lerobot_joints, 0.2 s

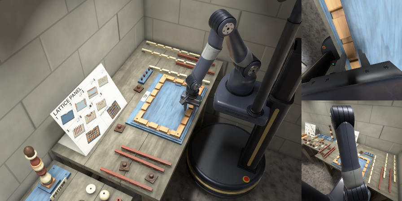R joints -46 41 117 0 22 -44, 279 229 48, 0 0 -100, 100 0 0, 40. Torso joints 539. Base. Camera 35 1237 1227, 30 -61 -73, -90 -43 -1
{"j1.pos": -46.2, "j2.pos": 40.9, "j3.pos": 116.7, "j4.pos": 0.1, "j5.pos": 22.4, "j6.pos": -43.9, "grip.pos": 37, "t1.pos": 538.7, "forward.pos": 0.0, "left.pos": 0.0, "turn_left.pos": 0.0}

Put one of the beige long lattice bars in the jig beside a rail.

{"j1.pos": -45.1, "j2.pos": 38.2, "j3.pos": 117.1, "j4.pos": -0.5, "j5.pos": 24.9, "j6.pos": -43.4, "grip.pos": 37, "t1.pos": 538.7, "forward.pos": 0.1, "left.pos": -0.2, "turn_left.pos": 0.0}
